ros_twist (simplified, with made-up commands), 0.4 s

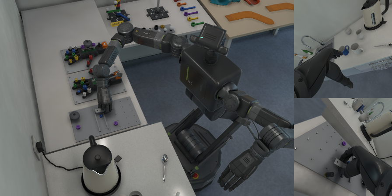R 506 -230 872, 17 1 -98, 23 97 5, 18, tips 14 29 124, 24 62 125, 6 62 125, -10 40 65, -21 39 58. L 352 504 1199, 0 0 -100, -100 0 0, 96, tips 15 12 123, 21 -106 124, 4 -106 125, -13 -107 122, -28 -104 102. Base. Camera 914 705 2250, -37 -50 -78, -83 55 4

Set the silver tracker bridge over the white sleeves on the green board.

right_twist: {linear: {x: -0.001, y: -0.004, z: 0.035}, angular: {x: 0.00, y: 0.03, z: 0.00}}
right_gripper: {position: 0.002}
right_thumb: {thumb_x: 0.003, thumb_y: 0.014, thumb_z: -0.006}
right_index: {index_x: -0.003, index_y: -0.007, index_z: -0.004}
right_middle: {middle_x: -0.002, middle_y: -0.007, middle_z: -0.004}
right_ring: {ring_x: 0.000, ring_y: 0.000, ring_z: -0.006}
right_little: {little_x: 0.002, little_y: 0.000, little_z: -0.003}
left_twist: {linear: {x: 0.001, y: 0.000, z: 0.000}, angular: {x: 0.00, y: 0.00, z: 0.00}}
left_gripper: {position: 0.096}
left_thumb: {thumb_x: 0.000, thumb_y: 0.000, thumb_z: 0.000}
left_index: {index_x: 0.000, index_y: 0.000, index_z: 0.000}
left_middle: {middle_x: 0.000, middle_y: 0.000, middle_z: 0.000}
left_ring: {ring_x: 0.000, ring_y: 0.000, ring_z: 0.000}
left_little: {little_x: 0.000, little_y: 0.000, little_z: 0.000}
cmd_vel: {linear: {x: 0.000, y: 0.000}, angular: {z: 0.000}}
